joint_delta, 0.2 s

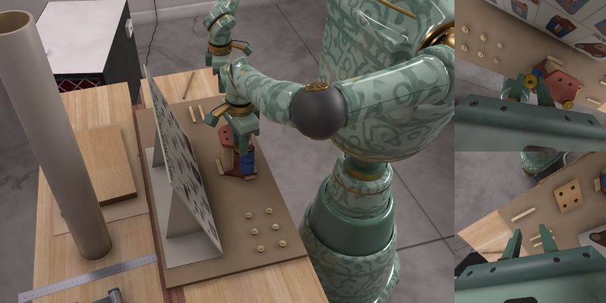R joints 61 72 -81 123 -138 93 45, 335 -322 113, -1 0 -100, 34 94 0, 36. L joints 96 10 -110 98 114 -83 117, 395 0 156, 0 0 -100, 10 -99 0, 26. Torso joints 442. Base. Camera 679 791 959, -21 -68 -70, -94 33 -3

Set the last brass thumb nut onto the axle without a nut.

L531462499513527504604474 B500500500
